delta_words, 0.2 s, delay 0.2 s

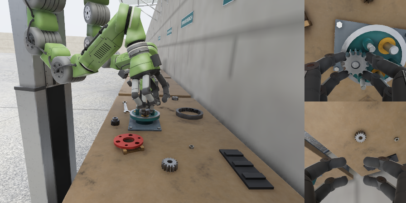R 20 151 511, 36 91 -21, 48 1 88, 26, tips 19 -21 130, 18 21 130, -18 21 130, -18 -21 131. L -15 264 831, 0 100 0, -17 0 99, 32, tips 19 24 146, 18 -24 146, -18 -19 146, -18 20 146. Base. Camera 346, 1 26 97, 100 -5 0

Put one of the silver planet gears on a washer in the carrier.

R right 0t500501500i500501500m500500500r500499500 L right 1 down 9 close 15t499485495i501521493m501519493r501479492 B500500500
